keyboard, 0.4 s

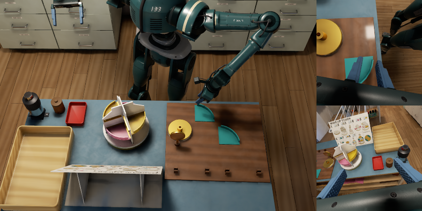R -430 1121 1234, 5 56 -83, -100 2 -5, 110. L 170 1426 1020, -39 91 13, 33 1 94, 30. Base. Camera 1527, -2 82 57, 100 2 0

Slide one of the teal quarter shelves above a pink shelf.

L> d26 f11 w6 i1 q1
